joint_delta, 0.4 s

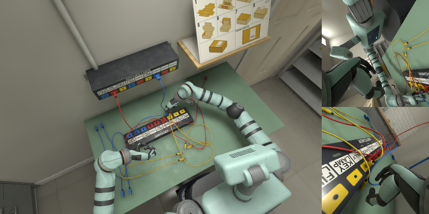R joints 100 29 -56 56 -105 81 107, 666 29 862, 14 0 -99, 0 100 0, 13, tips 14 21 90, 14 57 91, 5 37 62. L joints 106 112 -69 109 -33 87 14, 450 254 1076, 56 -66 -50, 77 64 0, 13, tips 14 -21 91, 15 -57 92, 5 -37 63. Torso joints 108. Base. Camera 244 268 1806, 43 -18 -88, -43 -90 -3

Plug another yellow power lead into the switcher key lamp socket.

R462501496526492467514500t500500500i500500500m500500500 L500500500500500500500501t500500500i500500500m500500501 B500500500
